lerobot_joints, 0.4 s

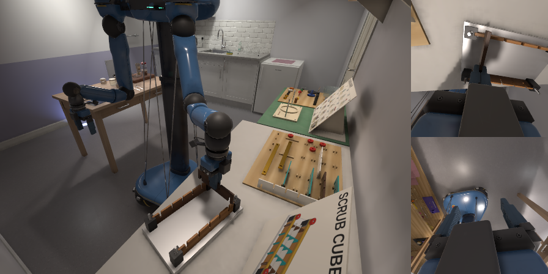R joints 4 -4 119 0 -115 -4, 396 -237 880, 0 0 -100, 0 -100 0, 94. L joints 40 35 73 0 -108 29, 501 571 930, 0 0 -100, 93 -36 0, 5. Torso joints 701. Base. Camera 932 736 1400, -77 -36 -53, -43 90 1
{"right_j1.pos": 3.9, "right_j2.pos": -3.9, "right_j3.pos": 119.2, "right_j4.pos": 0.0, "right_j5.pos": -115.1, "right_j6.pos": -3.9, "right_grip.pos": 100, "left_j1.pos": 40.3, "left_j2.pos": 35.0, "left_j3.pos": 73.2, "left_j4.pos": 0.3, "left_j5.pos": -108.2, "left_j6.pos": 28.9, "left_grip.pos": 5, "t1.pos": 701.3, "forward.pos": 0.0, "left.pos": 0.0, "turn_left.pos": 0.0}

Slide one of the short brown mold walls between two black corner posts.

{"right_j1.pos": 3.9, "right_j2.pos": -3.9, "right_j3.pos": 119.3, "right_j4.pos": 0.0, "right_j5.pos": -115.1, "right_j6.pos": -3.9, "right_grip.pos": 100, "left_j1.pos": 40.1, "left_j2.pos": 34.8, "left_j3.pos": 72.3, "left_j4.pos": 0.1, "left_j5.pos": -107.0, "left_j6.pos": 28.8, "left_grip.pos": 0, "t1.pos": 701.3, "forward.pos": -0.1, "left.pos": 0.1, "turn_left.pos": 0.0}
